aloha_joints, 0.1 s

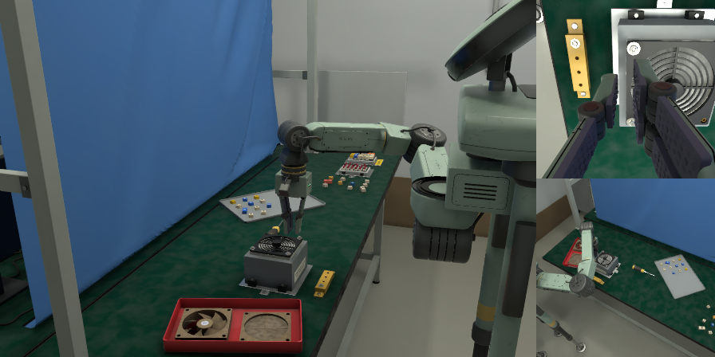R joints 86 105 -74 120 -70 96 -51, 592 -152 180, 1 0 -100, 100 -2 1, 12. Torso joints 605. Base. Camera 240 1002 712, 32 -89 -31, -94 -34 -2
[1.492, 1.825, -1.286, 2.090, -1.216, 1.676, -0.898, 0.10, 0.605, 0.000, 0.000, 0.000]

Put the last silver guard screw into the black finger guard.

[1.616, 1.758, -1.329, 2.260, -1.272, 1.632, -0.875, 0.10, 0.605, 0.000, 0.000, 0.000]
